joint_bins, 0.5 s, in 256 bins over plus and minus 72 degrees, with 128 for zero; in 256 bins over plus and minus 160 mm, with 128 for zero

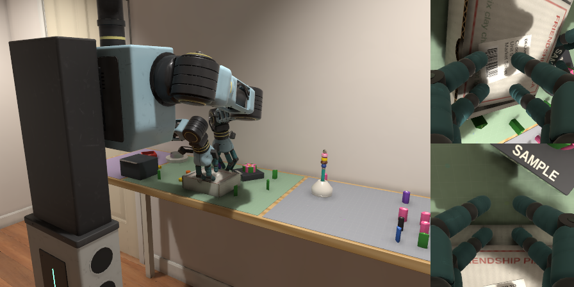R joints 74 2 -95 54 -109 70 -33, 568 7 852, 18 1 -98, -1 -100 -1, 20, tips 19 -18 131, 19 18 131, -19 18 131, -19 -18 131. L joints 49 10 -84 103 15 -102 -83, 433 -14 875, 55 14 -82, 79 21 57, 21, tips 18 16 131, 19 -21 132, -19 -21 132, -19 16 131. Torso joints 733. Base. Camera -495 -672 1245, 81 55 -22, 56 -83 -1

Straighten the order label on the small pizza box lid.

128 128 128 128 128 128 128 45 128 128 128 128 128 128 128 128 129 128 128 128 129 127 120 128 116 125 133 15 128 128 128 128 133 127 128 133 127 128 128 128 128 128 128 128
